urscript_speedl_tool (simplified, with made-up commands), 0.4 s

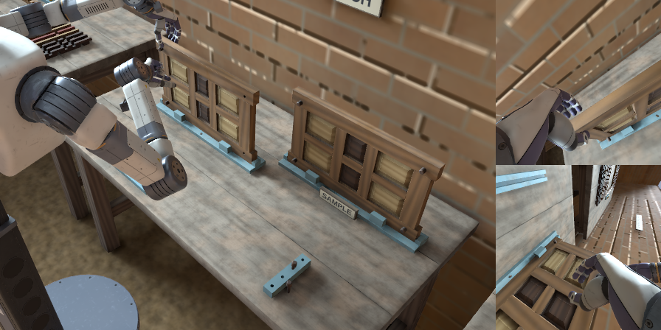R -248 859 1371, 72 53 44, -59 14 79, 23, tips 15 28 125, 23 66 125, 6 66 126, -10 41 66, -21 39 59. L -264 804 1541, -2 100 -4, -72 -4 -69, 41, tips 15 -19 124, 21 -75 125, 4 -74 126, -13 -75 121, -27 -77 109. Base. Camera 1098, 0 66 75, 100 -1 0

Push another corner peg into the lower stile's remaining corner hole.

right: speedl(in_tool([0.063, -0.183, 0.043, 0.09, 0.52, 0.45]), a=5)
right: rq_move(193)
right: set_thumb([0.000, 0.000, 0.000])
right: set_index([0.000, 0.000, 0.000])
right: set_middle([0.000, 0.000, 0.000])
right: set_ring([0.000, 0.000, 0.000])
right: set_little([0.000, 0.000, 0.000])
left: speedl(in_tool([0.104, 0.003, -0.070, 0.03, 0.08, -0.11]), a=5)
left: rq_move(145)
left: set_thumb([0.000, 0.000, 0.000])
left: set_index([0.000, 0.000, 0.000])
left: set_middle([0.000, 0.000, 0.000])
left: set_ring([0.000, 0.000, 0.000])
left: set_little([0.000, 0.000, 0.000])
set_base([0.000, 0.000, 0.000])
